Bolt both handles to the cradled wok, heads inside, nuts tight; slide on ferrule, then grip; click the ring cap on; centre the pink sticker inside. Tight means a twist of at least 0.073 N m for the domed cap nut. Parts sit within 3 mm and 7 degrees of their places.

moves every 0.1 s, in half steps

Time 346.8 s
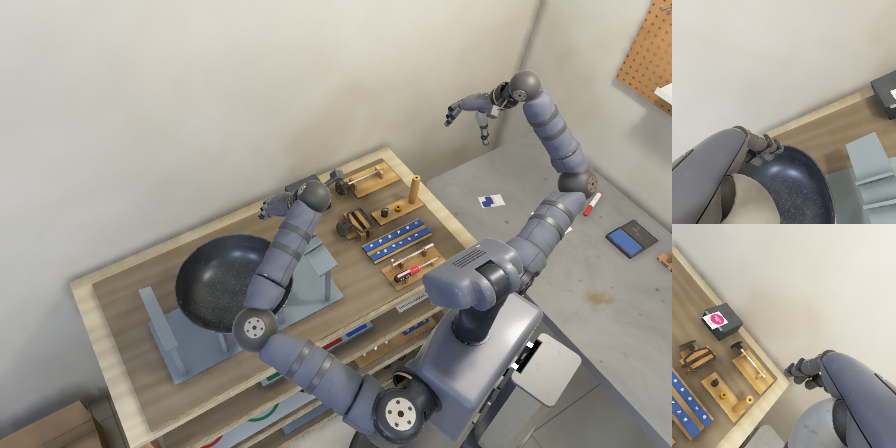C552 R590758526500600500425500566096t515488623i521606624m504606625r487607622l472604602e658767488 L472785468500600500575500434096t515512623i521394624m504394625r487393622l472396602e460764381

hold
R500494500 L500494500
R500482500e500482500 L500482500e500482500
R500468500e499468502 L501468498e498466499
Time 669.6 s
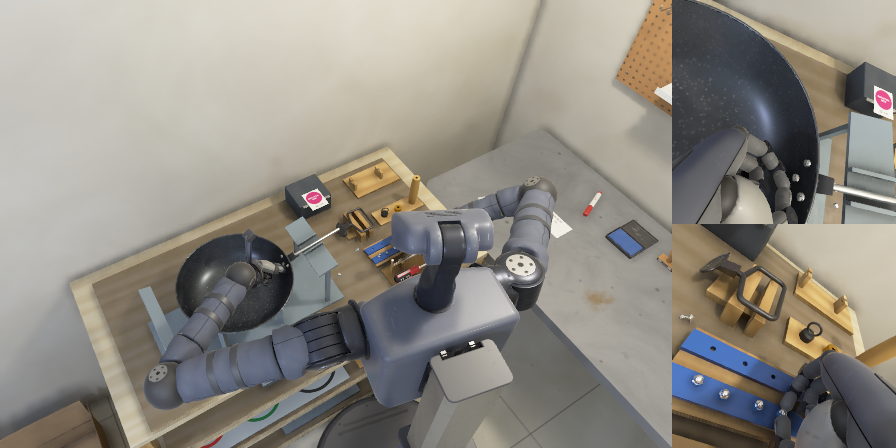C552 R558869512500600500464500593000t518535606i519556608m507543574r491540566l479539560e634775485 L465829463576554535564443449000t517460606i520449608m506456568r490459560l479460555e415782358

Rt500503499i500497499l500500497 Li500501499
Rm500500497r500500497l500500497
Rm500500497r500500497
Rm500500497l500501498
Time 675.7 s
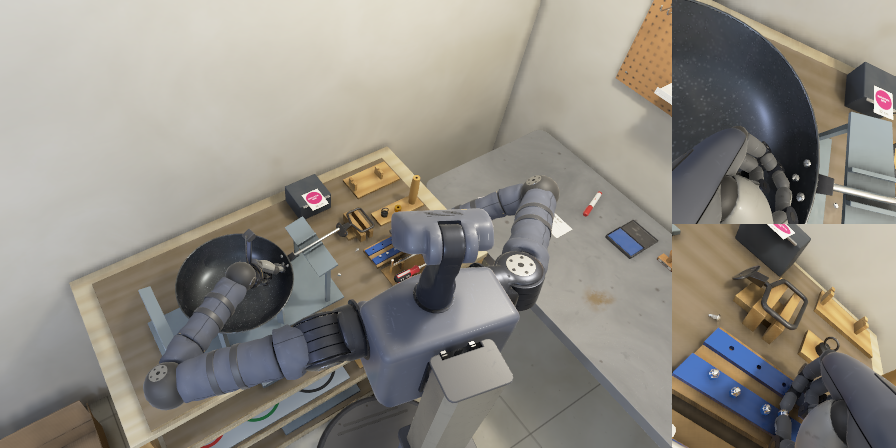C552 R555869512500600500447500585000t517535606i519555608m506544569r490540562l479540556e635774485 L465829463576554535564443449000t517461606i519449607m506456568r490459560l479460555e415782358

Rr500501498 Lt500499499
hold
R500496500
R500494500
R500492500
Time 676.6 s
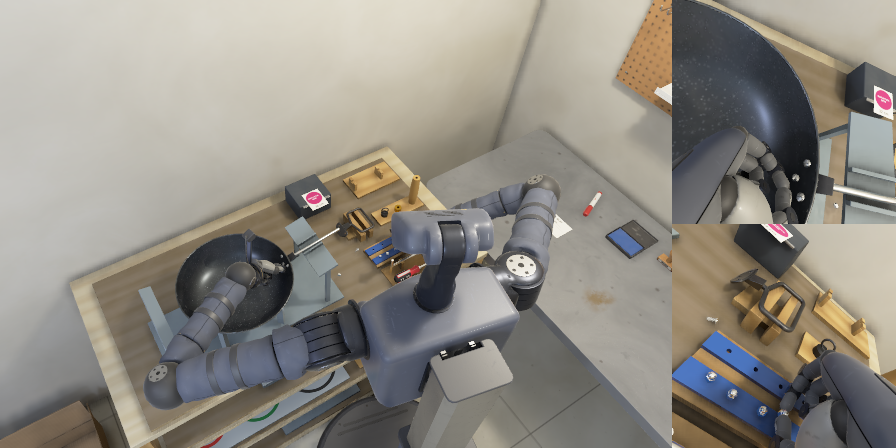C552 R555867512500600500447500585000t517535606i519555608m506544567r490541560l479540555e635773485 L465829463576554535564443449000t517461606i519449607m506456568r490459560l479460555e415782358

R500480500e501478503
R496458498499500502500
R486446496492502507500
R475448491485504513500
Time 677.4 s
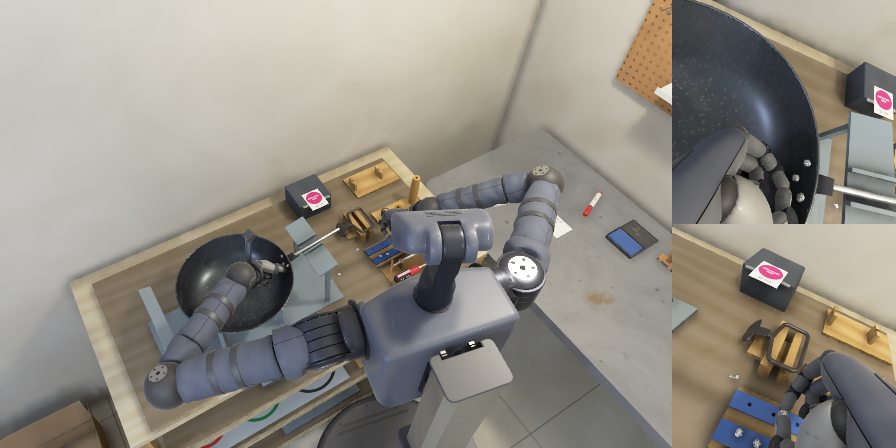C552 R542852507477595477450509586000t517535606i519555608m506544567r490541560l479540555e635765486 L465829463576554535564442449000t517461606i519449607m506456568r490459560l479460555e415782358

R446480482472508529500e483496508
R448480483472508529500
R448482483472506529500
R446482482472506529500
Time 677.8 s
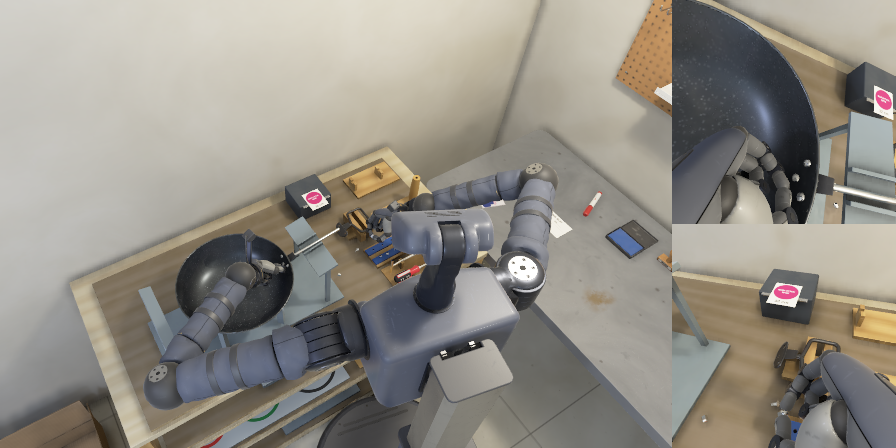C552 R529847503457581460452517586000t517535606i519555608m506544567r490541560l479540555e631765487 L465829463576554535564442449000t517461606i519449607m506456568r490459560l479460555e415782358

R446482482473508532500
R446482482473508532500
R446482482475506531500
R445482482475506531500
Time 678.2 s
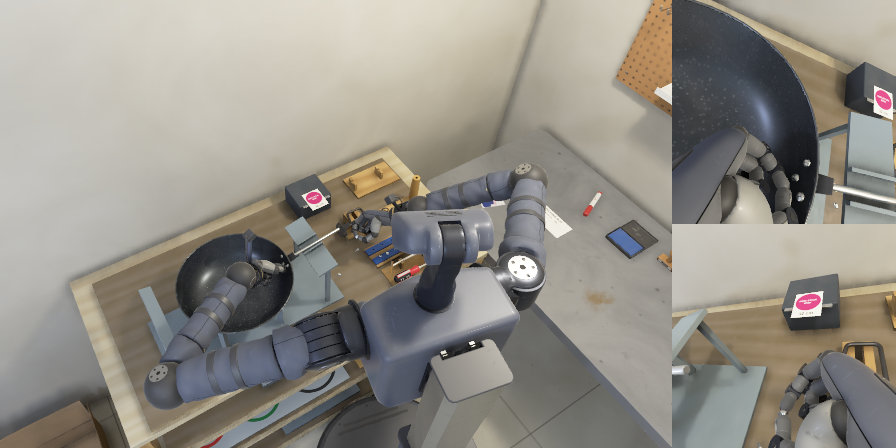C552 R517843498438559448452523584000t517535606i519555608m506544567r490541560l479540555e626767489 L465829463576554535564443449000t517461606i519449607m506456568r490459560l479460555e415782358

R447484481474508532500
R448484483475508531500
R459490484480506526500
R470490489487504518500
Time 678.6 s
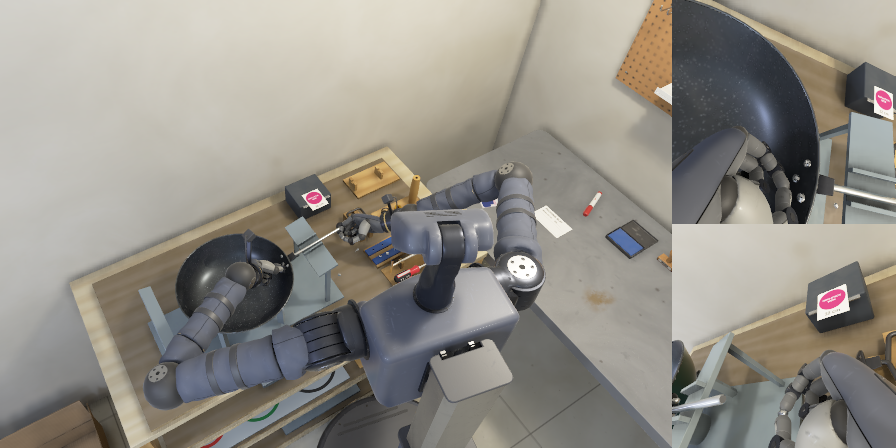C552 R506839494425536444451527583000t517535606i519555608m506544567r490541560l479540555e617768492 L465829463576554535564442449000t517461606i519449607m506456568r490459560l479460555e415782358

R485494493493502510500
Lt501498499
hold
hold
R483506490496500505500
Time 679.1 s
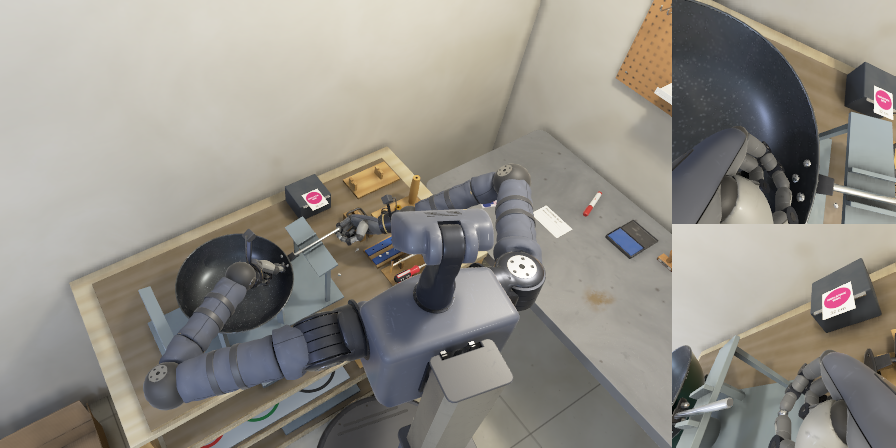C552 R505838494424533443450527582000t517535606i519555608m506544567r490541560l479540555e616770492 L465829463576554535564443449000t518461606i519449607m506456568r490459560l479460555e415782358

R463510479492500514500
R443514466488500521500
R433516459484500526500
R433512459482500529500
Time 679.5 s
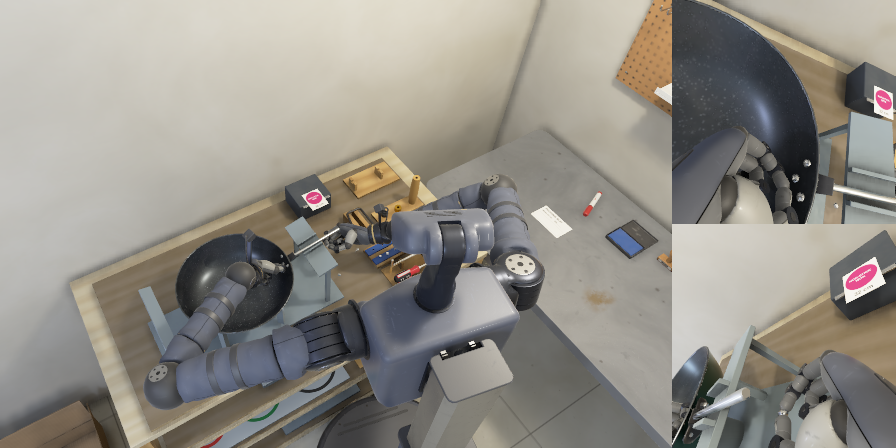C552 R494840487421516441446527580000t517535606i519555608m506544567r490541560l479540555e609781491 L465829463576554535564443449000t518461606i519449607m506456568r490459560l479460555e415782358

R439506464482500529500e441554489
R446502465482500529500e446552484
R451502463484502530500e451560478
R459504460486506531500
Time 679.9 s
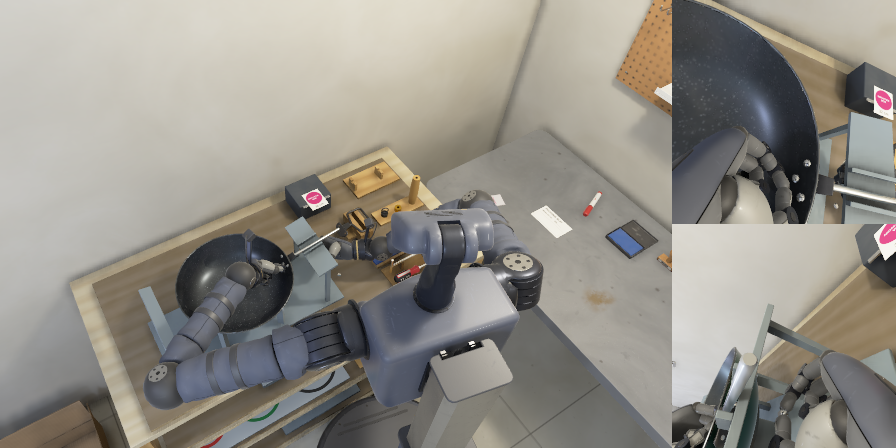C552 R481840479420491440440524576000t517535606i519555608m506544567r490541560l479540555e597793488 L465829463576554535564443449000t518461606i519449607m506456568r490459560l479460555e415782358

R468506459489508530500
R472506459489510530500
R475506458489510530500
R479506464491510525500
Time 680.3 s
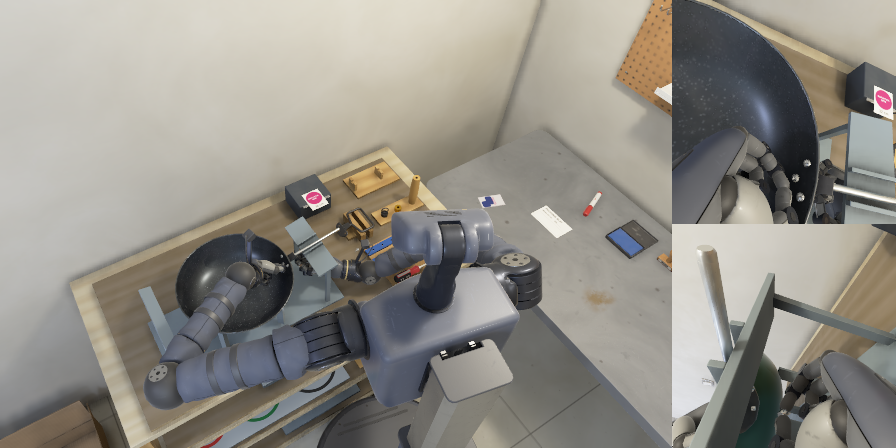C552 R475841470422467447440517578000t517535606i519555608m506544567r490541560l479540555e590808479 L465829463576554535564443449000t518461606i519449607m506456568r490459560l479460555e415782358

R486504474494508517500
R492502488496504509500
hold
hold
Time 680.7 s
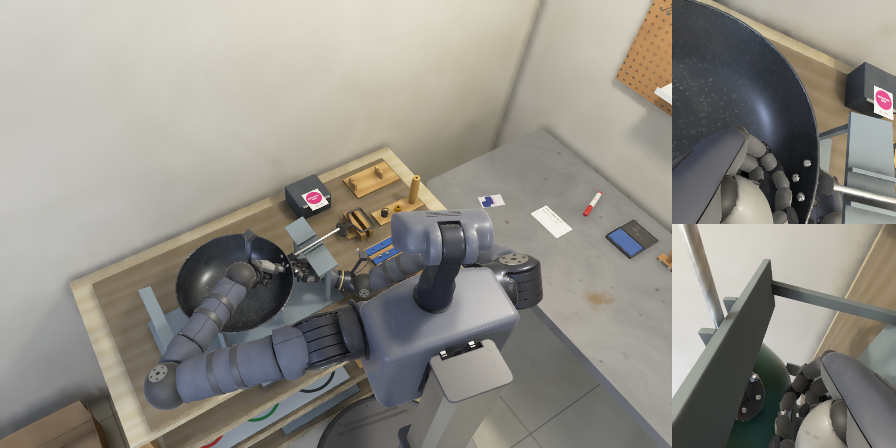C552 R473841467423459451442515580000t517535606i519555608m506544567r490541560l479540555e586814475 L465829463576554535564443449000t518461606i519449607m506456568r490459560l479460555e415782358

hold
L505502502500502500500
L513504506498504499500
L515504507498504499500
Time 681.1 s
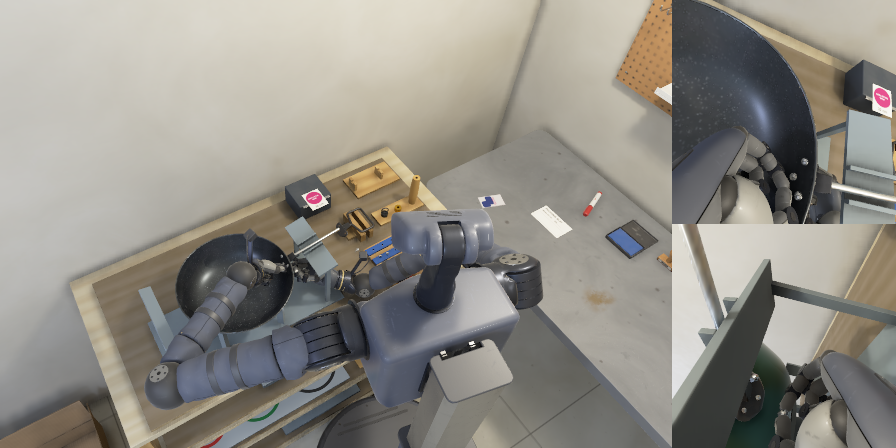C552 R473841467423459451442515580000t517535606i519555608m506544567r490541560l479540555e587814475 L466830464577554534563442449000t518461606i519449607m506456568r490459560l479460555e416784359

L515502507498504499500
L509502504
L505502502
L504502502
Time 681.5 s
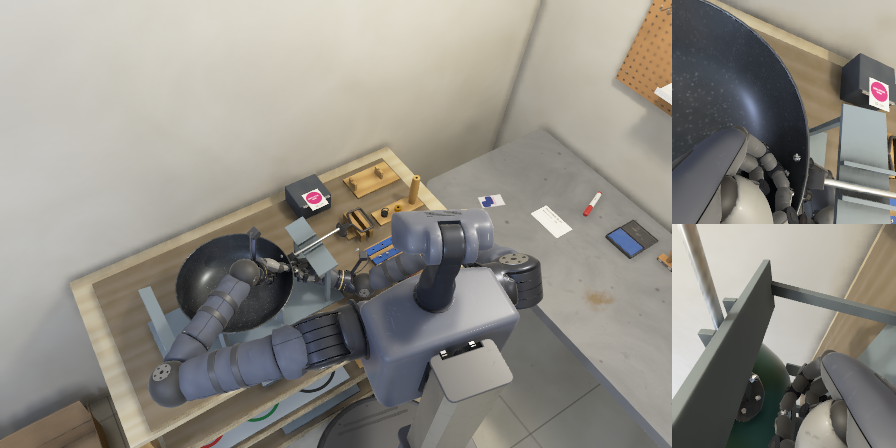C552 R473841467423459451442515580000t517535606i519555608m506544567r490541560l479540555e587814475 L468830465578554532562441448000t518461606i519449607m506456568r490459560l479460555e416787361

L504502502
L506502501
L506502501
Lt500496498i501503498r500500501
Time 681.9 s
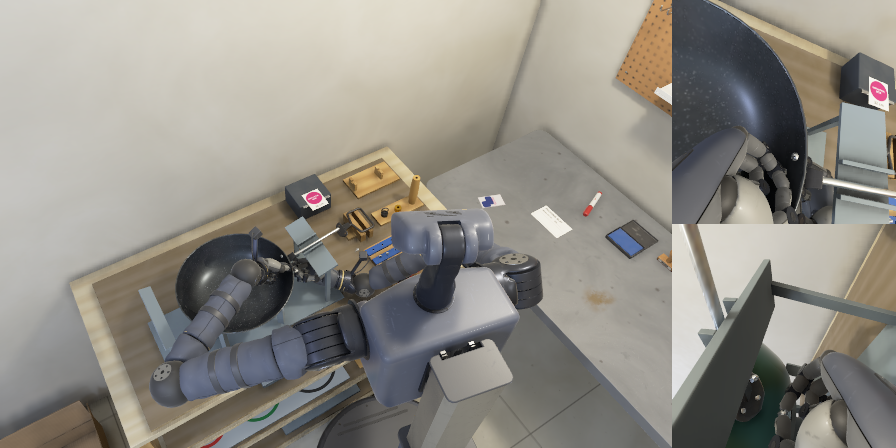C552 R473841467423459451442515580000t517535606i519555608m506544567r490541560l479540555e587814475 L469830465578554532562442448000t518461605i519449607m506456568r490459560l479460555e416788362

Lt501491495i502508495r499500500
Lt502487493i503511493m500499498r500500498l500500499
Lt501491496i501508496m500500497l500499498
R501498498 Lt502489495i502509495m500500497r500499497
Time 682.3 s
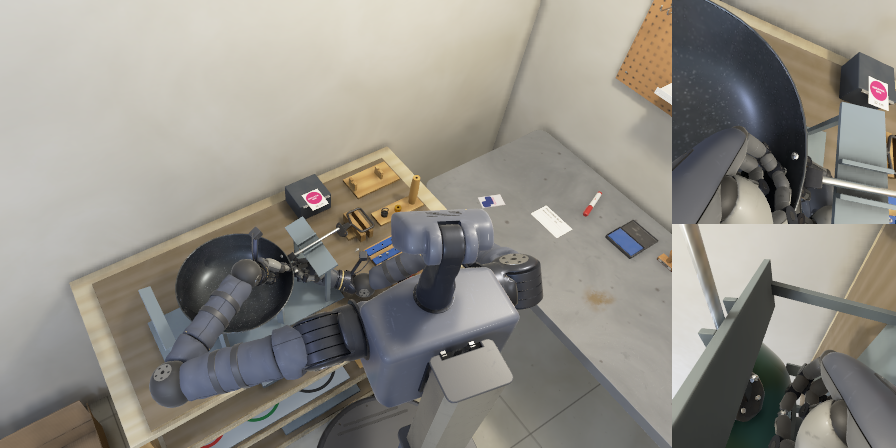C552 R473841467423459451442515580000t517535606i519555608m506544567r490541560l479540555e587814475 L469831465578554532562442448000t517460605i520450607m506456566r490459559l478459554e416788362

R501488498 Lt502488494i502511494m500500497l500499498
R501480498 Lt502487492i502512492m500499498r500499498l500499498
R500474500e503484512 Lt503485491i503513491
R498474499 Lm500499499r500499499
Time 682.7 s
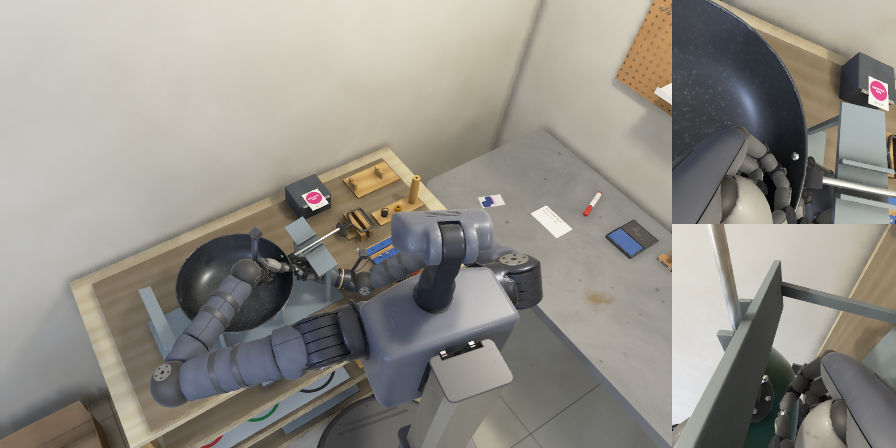C552 R473837466423459451442515580000t517535606i519555608m506544567r490541560l479540555e588812476 L469830465578554532562441448000t517460606i519450607m506455563r490457557l478458551e416788362

R499474497
R499476497500498500500
R498482499
R495490498
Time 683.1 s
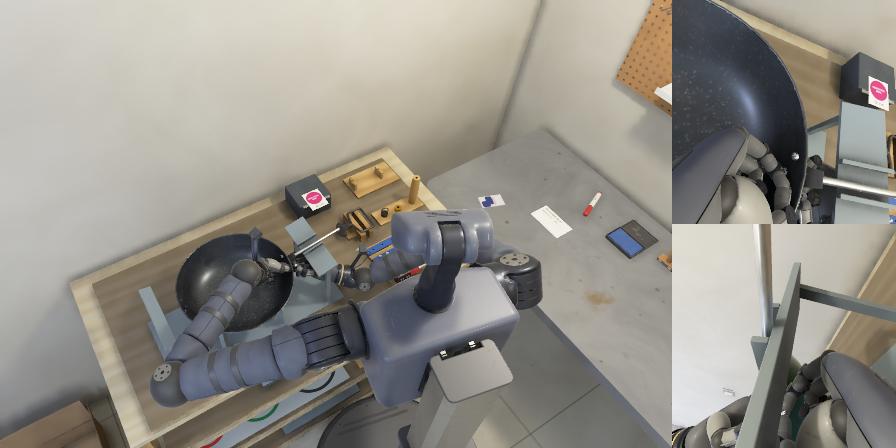C552 R472832466423460451441515579000t517535606i519555608m506544567r490541560l479540555e589810478 L469831465578554532562441448000t517459606i519450607m506455563r490457556l478458551e416788362

R495496498
R495496498
hold
R498498499
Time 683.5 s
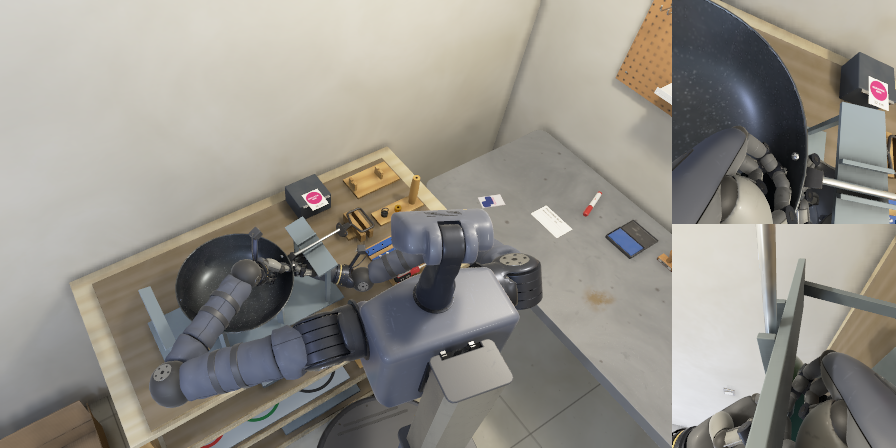C552 R471832465423460451441515579000t517535606i519555608m506544567r490541560l479540555e588810478 L469831465578554532562441448000t517459606i519450607m506455563r490457556l478458551e416788362

hold
hold
hold
R500498500
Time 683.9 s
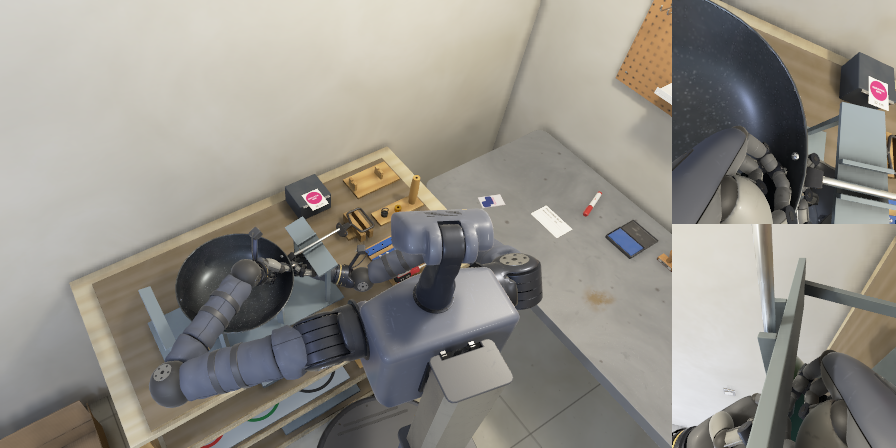C552 R471831465423460451441515579000t517535606i519555608m506544567r490541560l479540555e588810478 L469831465578554532562441448000t517459606i519450607m506455563r490457556l478458551e416788362

R498498499
hold
hold
hold
R498500499
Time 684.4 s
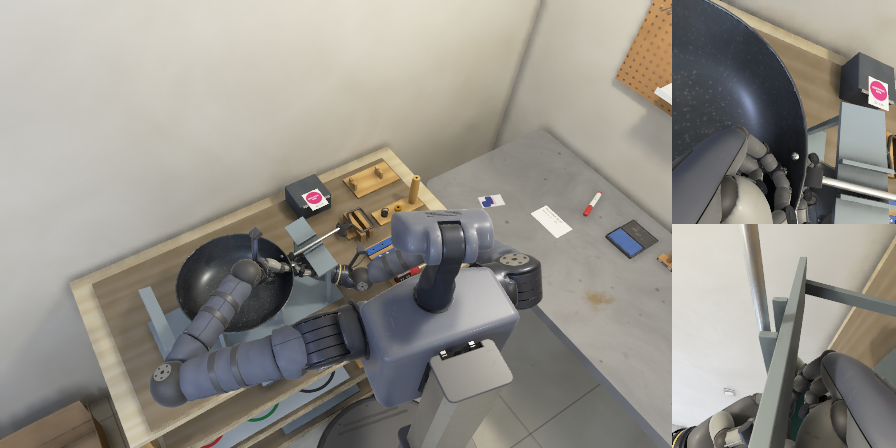C552 R470831465423460451441515579000t517535606i519555608m506544567r490541560l479540555e588810478 L469830465578554532562441448000t517459606i519450607m506455563r490457556l478458551e416788362

hold
R501498498
R501496498
R500496500
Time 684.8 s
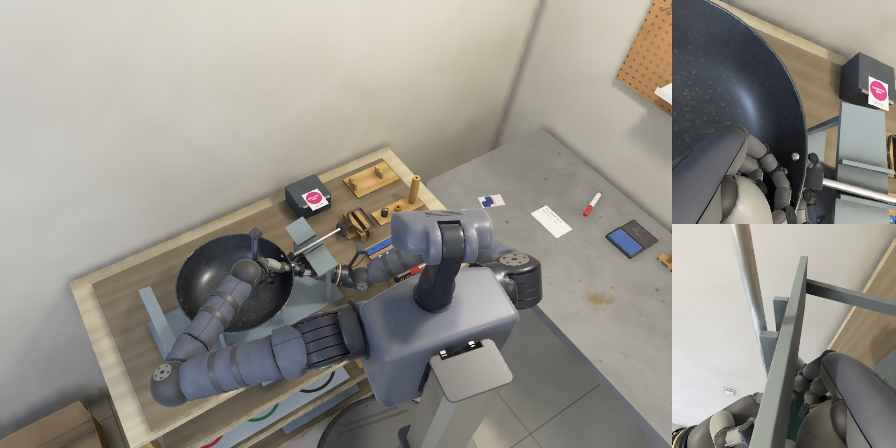C552 R470831465423460450441515579000t517535606i519555608m506544567r490541560l479540555e588810478 L469831465578554532562441448000t517459606i519450607m506455563r490457556l478458551e416788362

hold
R497498501 Li503513491
hold
R498498499t501502499i500499500m500500501
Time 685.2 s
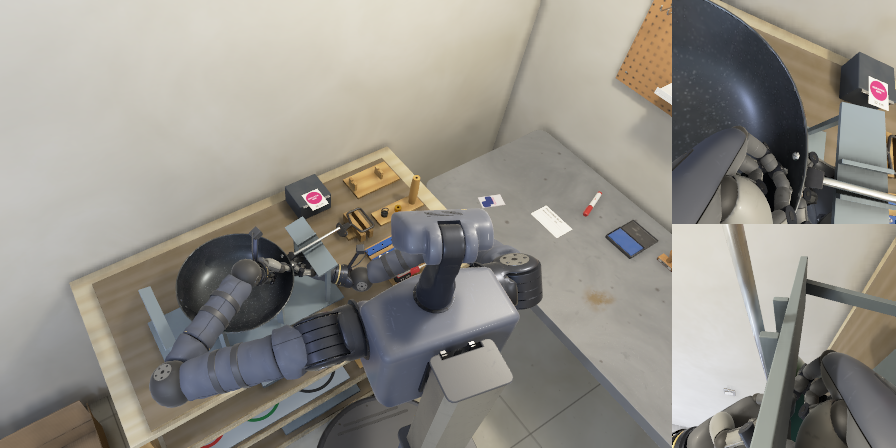C552 R470831465423460451441515579000t517535606i519554607m506544567r490541560l479540555e588810478 L469831465578554532562441448000t517459606i519450607m506455563r490457556l478458551e416788362

hold
hold
hold
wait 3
R498498499
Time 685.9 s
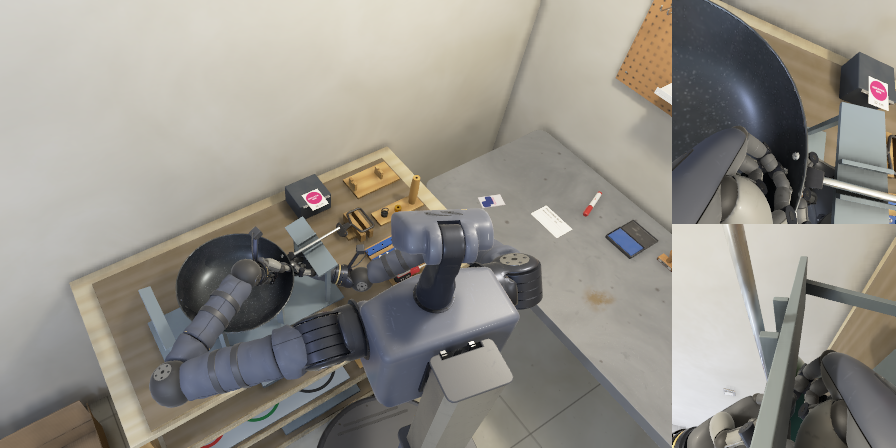C552 R470831465423459451441515579000t518535606i519555608m506544568r490541560l479540555e588810478 L469831465578554532562441448000t517459606i520450607m506455563r490457556l478458551e416788362

R496498498
R497498497
hold
hold
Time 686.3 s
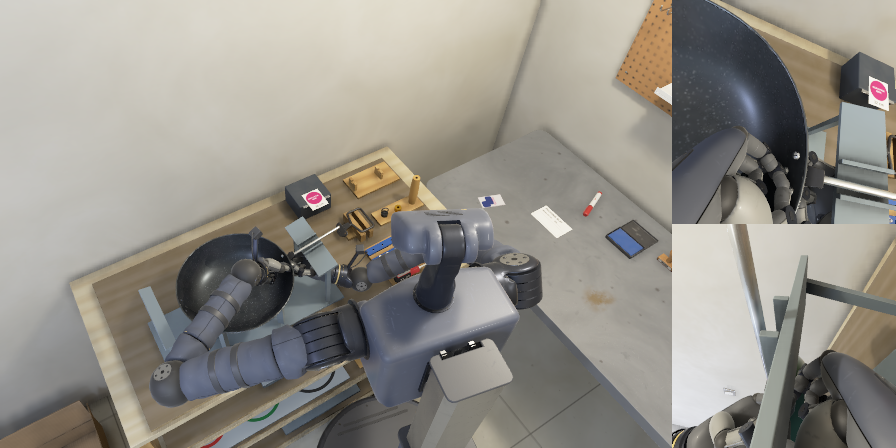C552 R470831465423460450441515579000t518535606i519555608m506544568r490541560l479540555e587810478 L469831465578554532562441448000t517459606i520450607m506455563r490457556l478458551e416788362

R499496497
hold
hold
R497496497
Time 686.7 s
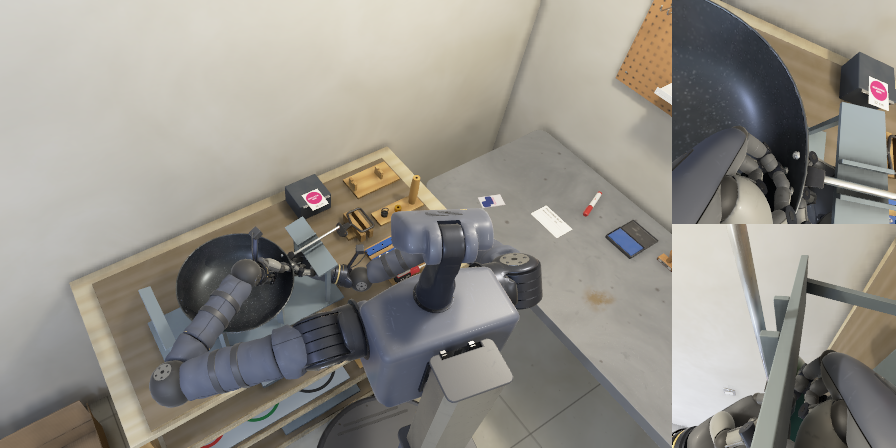C552 R470831465423460450441515579000t518535606i519555608m506544568r490541560l479540555e587810478 L469831465578554532562441448000t517459606i519450607m506455563r490457556l478458551e416788362

hold
hold
hold
hold
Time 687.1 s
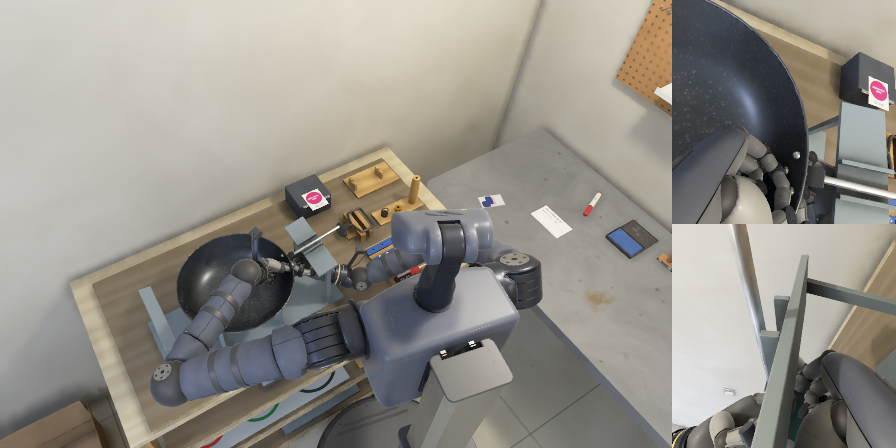C552 R470831465423460450441515579000t518535606i519555608m506544568r490541560l479540555e587810478 L469831465578554532562441448000t517459606i519450607m506455563r490457556l478458551e416788362

R497496497497502501500
R497496497493502501500
R498496495490500502500
R496496494490502502500
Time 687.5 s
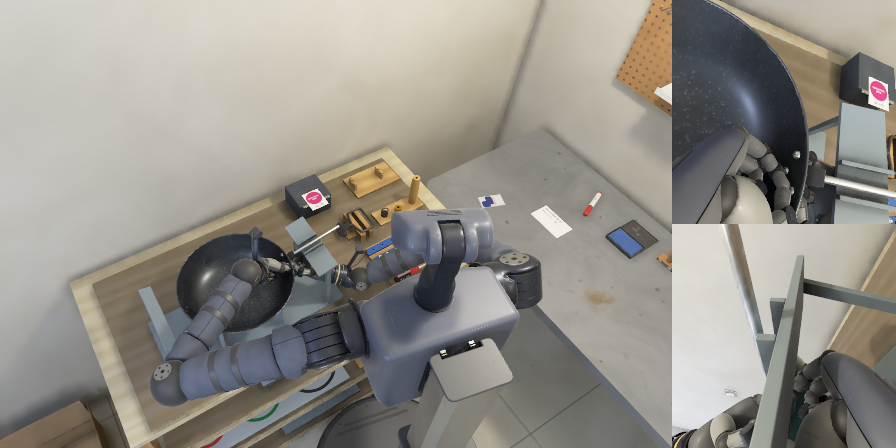C552 R470831466424457452440518578000t518535606i519555608m506544568r490541560l479540555e587810477 L469831465578554532562441448000t517459606i520450607m506455563r490457556l478458551e416788362

R497496492490504502500
R497494492489504504500
R496496489492504503500
R496496489
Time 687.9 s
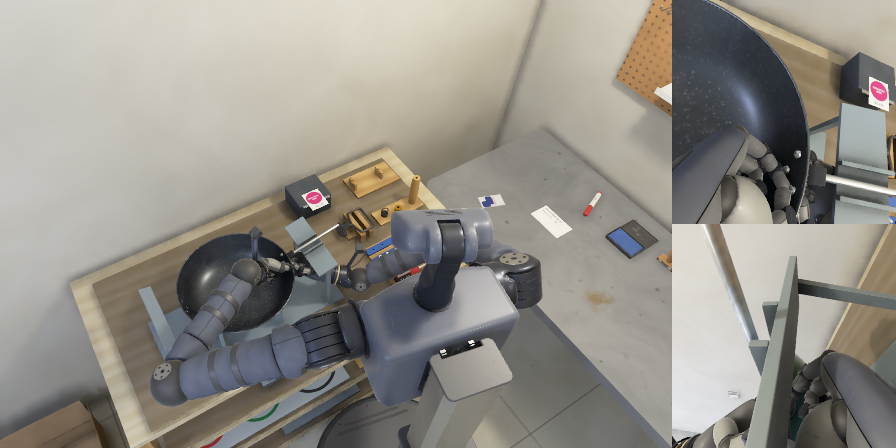C552 R470831466424454453440520577000t518535606i519555608m506544568r490541560l479540555e587810477 L469831465578554532562441448000t517459606i519450607m506455563r490457556l478458551e416788362

hold
hold
hold
hold
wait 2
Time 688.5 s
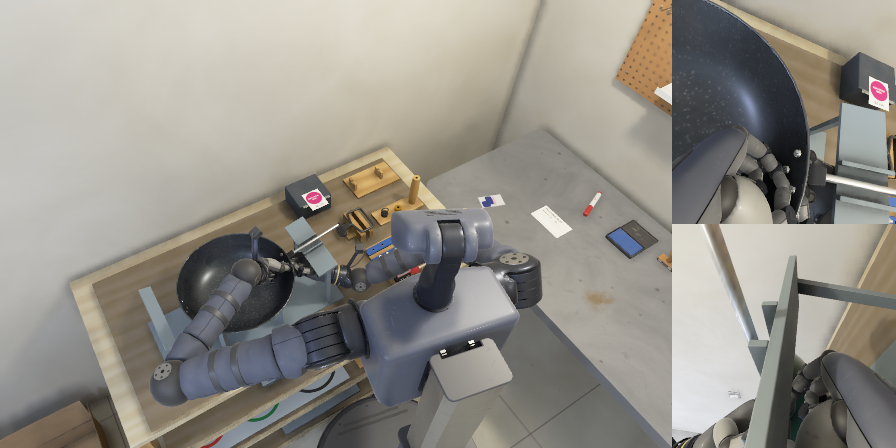C552 R470831466425454453440520577000t518535605i519555608m506544568r490541560l479540555e587810477 L469831465578554532562441448000t517459606i519450607m506455563r490457556l478458551e416788362

hold
hold
L501498498
L499498497
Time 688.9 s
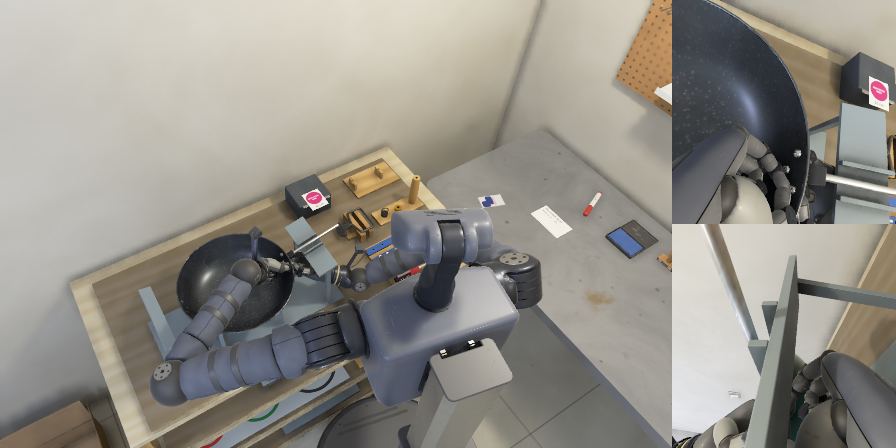C552 R469831466425454453440520577000t518535605i519555608m506544568r490541560l479540555e587810477 L469831465578554532562441448000t517459606i519450607m506455563r490457556l478458551e416788362

L499496497
L498496495t503487492i503512492
L494494493t503485491i503513491
L492494490
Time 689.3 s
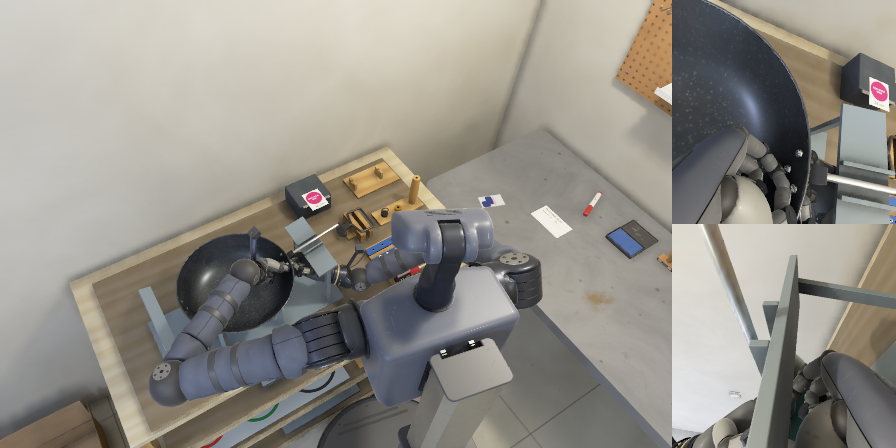C552 R469830466425454453440520577000t518535605i519555608m506544568r490541560l479540555e587810477 L468830464578554532562441448000t517459606i519450607m506455563r490457556l478458551e416786361

Rt499503499i500498499 L489494486
L489494486
hold
L497498497t502489493i502510493m500499498r499499498l500499498
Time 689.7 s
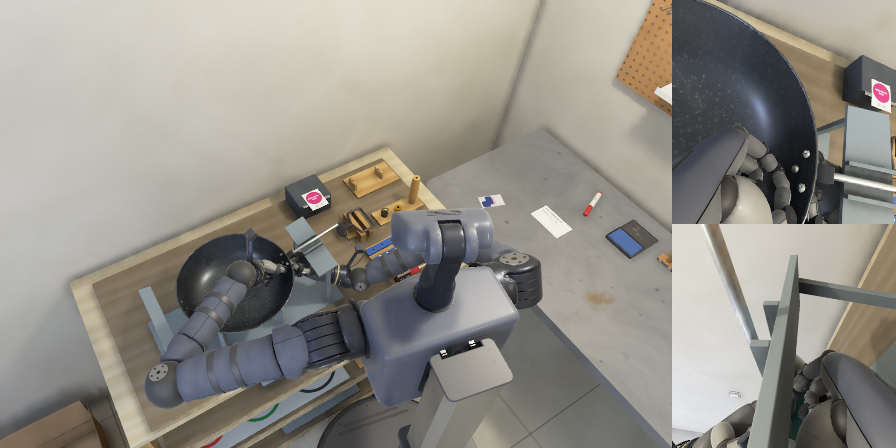C552 R469830466425454453440520577000t517536605i519555608m506544568r490541560l479540555e587810477 L466829463578554532562441448000t517459606i519450607m506455563r490457556l478458551e415783359

Lt501495497i501505497m500499497
Lt501500499i500500499r500499498
L502498496m500501502r500501501l501501501
Lm500502505r500502503l501502503
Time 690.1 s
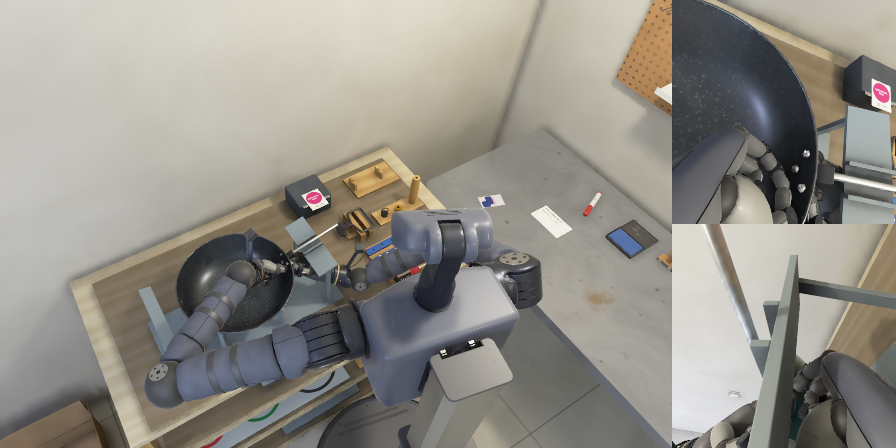C552 R469830466425454453440520577000t517536605i519555608m506544568r490541560l479540555e587810477 L466829463578554532562441448000t517460606i519449607m506455562r490457555l478458550e415782359

Lm500502506r500502504l501502504
R498498490501504498500 Lr500501504
R498498490503504497500 Lm500500503l501501502
R499496493505506498500
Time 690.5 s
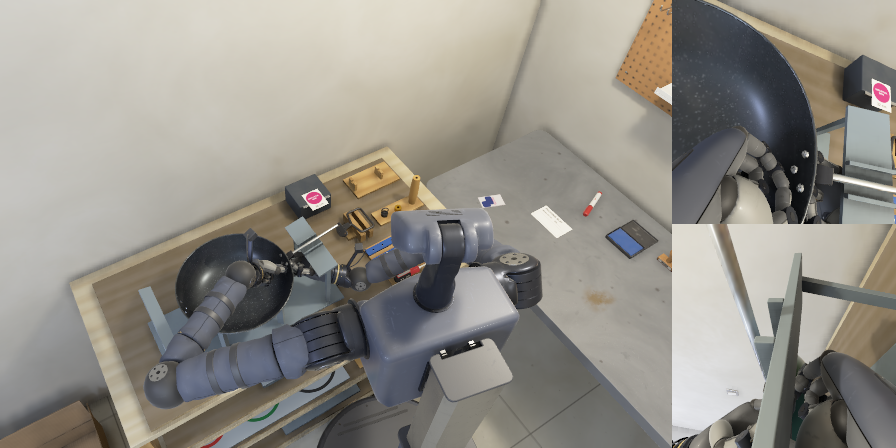C552 R469830465424457451440518578000t517536605i519555608m506544568r490541560l479540555e587810477 L466829463578554532562441448000t517460606i519449607m507456567r490458560l479460554e415782359

R501496494505504498500 Ll500500501
R500498496505504498500 Ll500500501
R500500496503504497500
hold
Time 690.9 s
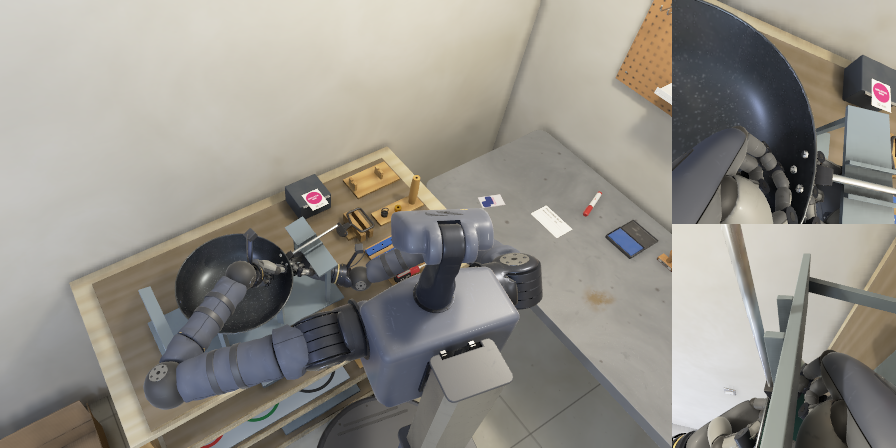C552 R469830465423459450441516579000t517536605i519555608m506544568r490541560l479540555e587810477 L466829462578554532562441448000t517460606i519449607m507456567r490458560l478460555e415782359

hold
hold
L501500498485490493500t500500499i501500500m500500501r500501501
R501498498 L502500501467478485500t500503500i500496500m500501503r500501503l501500502
L503498503447464476500t500506501i499491501m500501504r500501505l501502503
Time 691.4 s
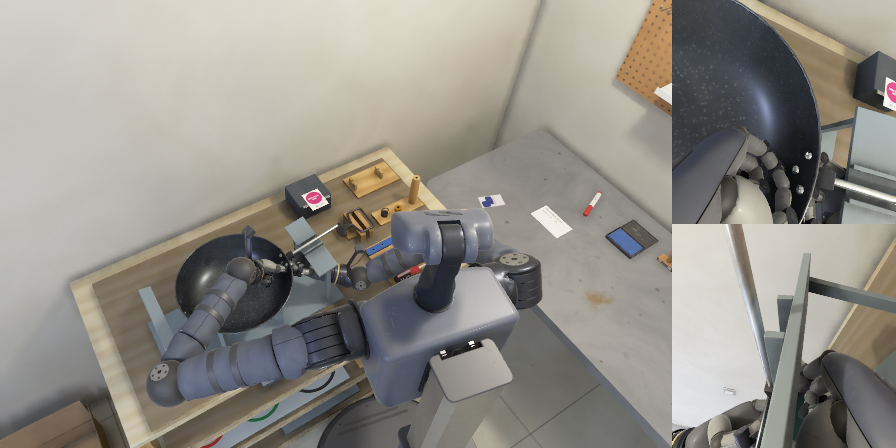C552 R469830465423459450441516579000t517536605i519555608m506544568r490541560l479540555e587810478 L466829463578554532562433461000t517461605i520447607m507456569r490459561l478460555e416785362

R500498500 L505498504433456470500t500507501i498491501m500500506r500501505
Rt501501500i501497499 L505498504426452469500t500505501r500500502l500501502
L505500504424452468500t500502500r500500501
L505500502425452466500r500500501
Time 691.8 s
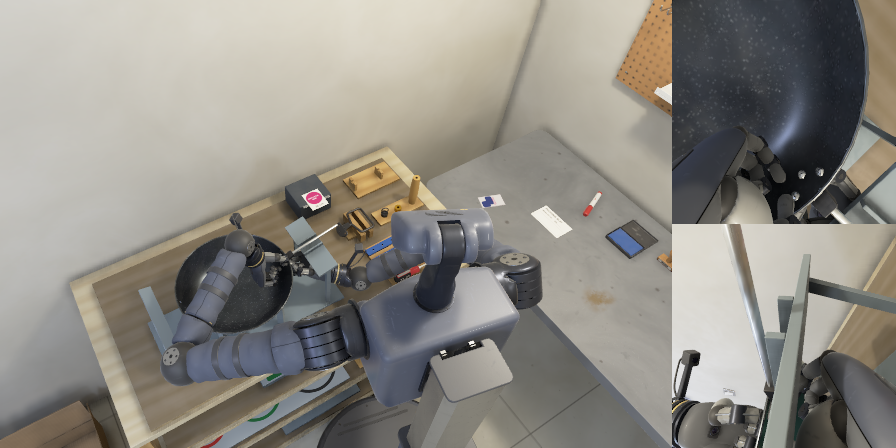C552 R469830465423459451441516579000t518536606i519555608m506544568r490541560l479540555e587810477 L467829463579552532547415522005t517468606i518439608m507456574r490460565l479462558e418795378

L505500502427452467500l500499501
L505500502432458471500e514510557
L507500503443464476500t500499500e504492544
L505500502467478485500e500490524
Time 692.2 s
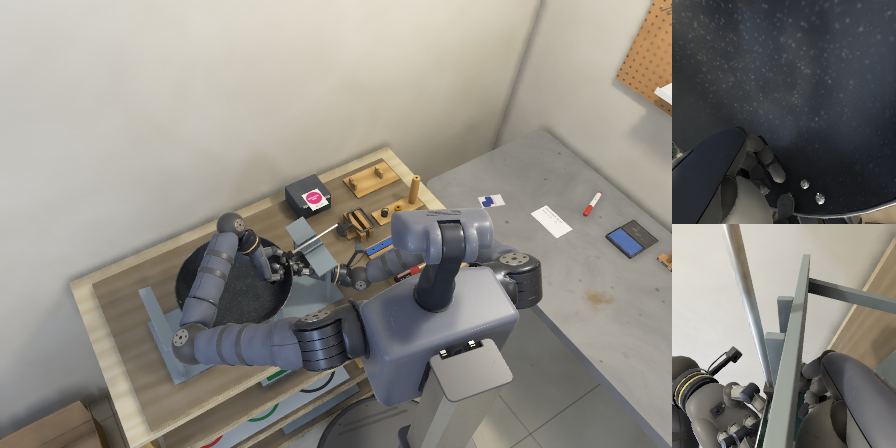C552 R469830465423459451441516579000t518536606i519555608m506544568r490541560l479540555e587810477 L468829464580550532514432572005t517468606i518438608m507456574r490460566l478461559e421797390

L504502502487492494500
L506502501
L506502501
L506502501
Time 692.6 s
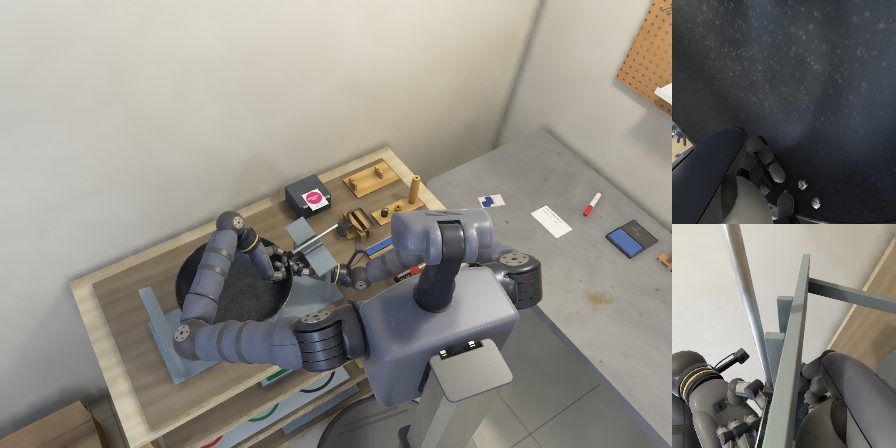C552 R469830465423460451441516579000t518536606i519555608m506544568r490541560l479540555e588810478 L469829465581550532509436577004t517467606i518438608m507456574r490460566l478461559e421797391

hold
L504502500t501500501
hold
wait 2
Lt500501501i500505500
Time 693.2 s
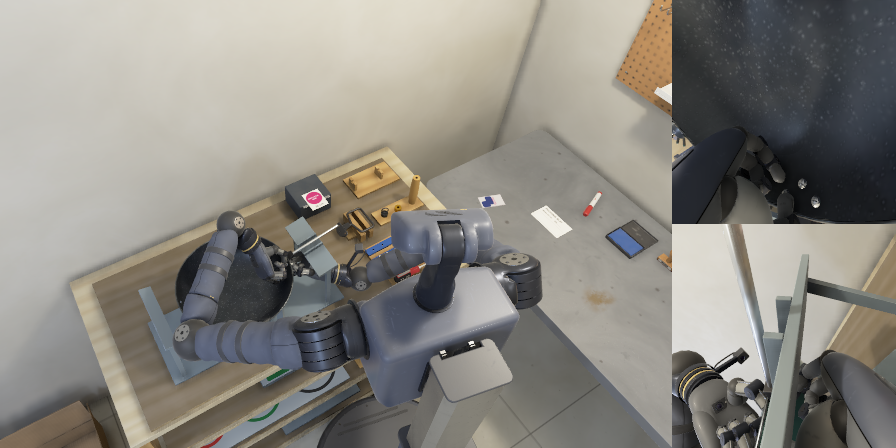C552 R469831465423460451441517579000t518536606i519555608m506544568r490541560l479540555e588810478 L469830465581550532509436576004t517467606i518439608m507456574r490460566l478461559e421797392

hold
L503500499i501505500
Li501505500
R499498497 Li501505499
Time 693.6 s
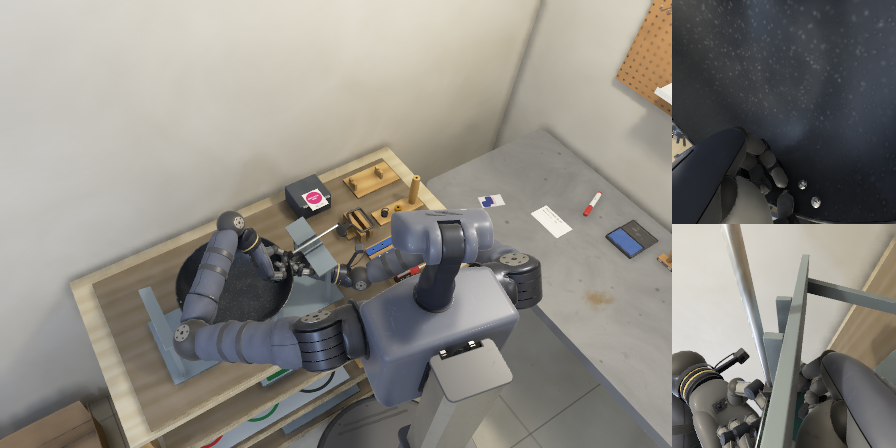C552 R469830465423459451441516579000t518536606i519555608m506544568r490541560l479540555e588810477 L469830465581550532509436576001t517467606i519445608m507456574r490460566l478461559e421797391

Lt500499500i500501499
Lt501497499i500501498m500500499r500500499l501500499
Lt501495498i501503498m500500497r500500497l501500497
Lt501495498i501504498
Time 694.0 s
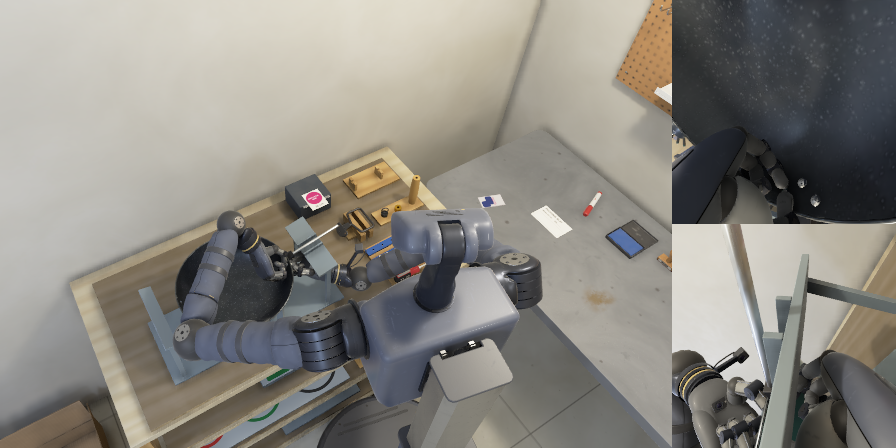C552 R469831465423460451441516579000t518536606i519554608m506544568r490541560l479540555e588810477 L470829465581550532509436576000t518465606i520446607m507456573r490460564l479461557e421797392

Lt501494498i501505498m500500497r500500497l501500497
Lm500500497r500500497
Lm500500497r500500497l500500498
Lt501494498i500503499m500500497r500500497l500500498
Lt501494498m500500497r500500497l500500498
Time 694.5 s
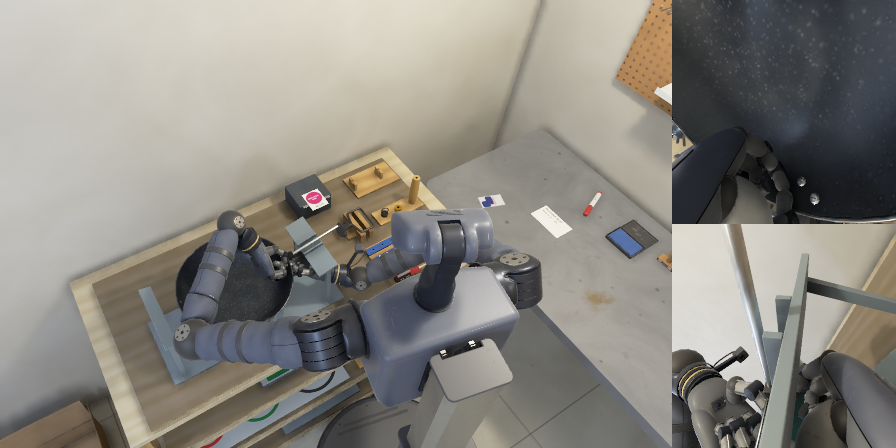C552 R469831465423460451441516579000t518536606i519554608m506544568r490541560l479540555e587810477 L470829465581550532509436576000t518464605i520451605m507456568r490460561l479461554e421797392

L501504498516508507500i500502500m500500497l500499498
L501504498544524520500t501493498i501503500m500500497r500499498l500499498
L500504496564538529500i501503499m500500497r500499498
L502504496572542530500t501492497l500499499
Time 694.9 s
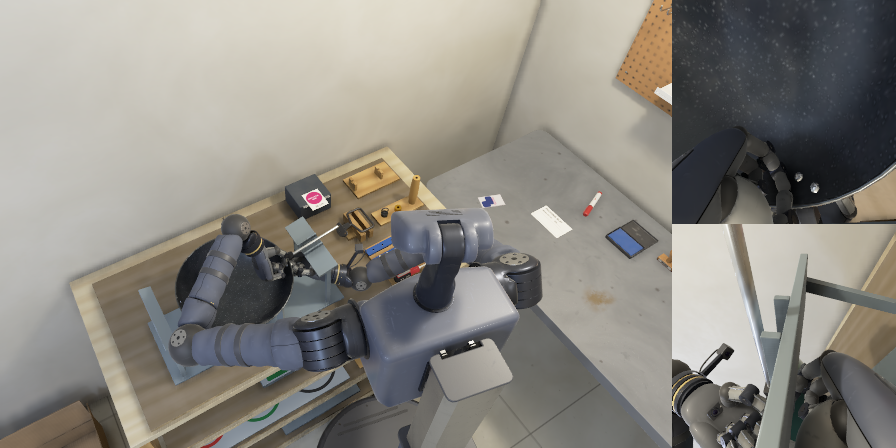C552 R469831465423460451441517579000t518535606i519554608m506544568r490541560l479540555e588810477 L469830465580551533528420553000t518463606i521452606m507456565r490460558l479460552e419796386

L502506496572542530500i500503498m500499498r499499499
L501504498573542533500t501492497l500499499
L501504498573542533500t500494498i499501500m500499500r500498500l500499500
L501504498573542533500m500500502r500499501l500500501
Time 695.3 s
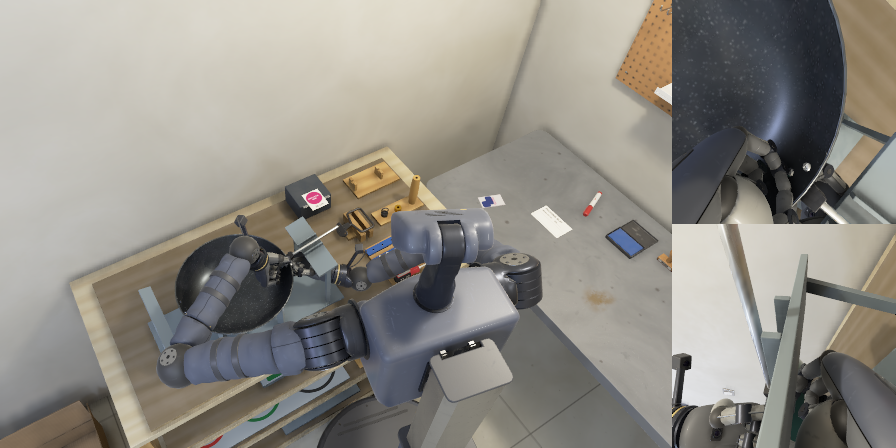C552 R469831465423460451441516579000t518535606i519554607m506544568r490541560l479540555e588810477 L469830466579550536556417494000t518463606i521452606m507455563r490458557l478458551e416791371

L502504496557534525500m500501503l501501502
L502504495527516512500t500494498r500500502l501501502
L502504496507504503500m500500502
R498494499500502500500
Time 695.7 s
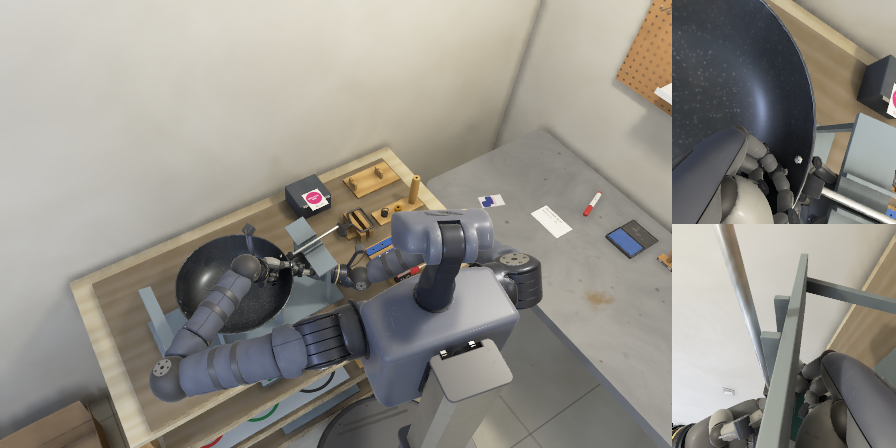C552 R469831465423460451441516579000t518535606i519554607m506544568r490541560l479540555e587810477 L469830465578550537562429465000t518463607i520451606m507456566r490458559l479459553e416787364

Ll500500501
hold
hold
L502504496465480484500m500500501
